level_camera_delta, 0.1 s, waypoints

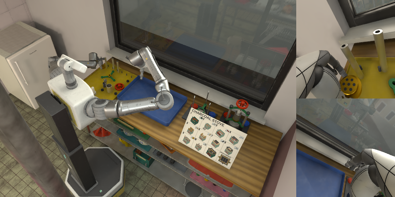R -20 1152 1294, 0 100 0, 70 0 71, 104, tips 9 -10 133, 25 112 135, 6 113 135, -11 113 131. L -473 1559 1867, 14 99 1, 9 0 -100, 31, tips 13 -16 134, 18 -81 136, 7 -47 71, -11 -45 62. Base. Camera 2407, -1 74 67, 100 1 0

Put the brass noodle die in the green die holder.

R500500500500500500500t500500500m500500500r500500500 L500400490499502500485t502476496i502523495m501498497r499499499 B500500500
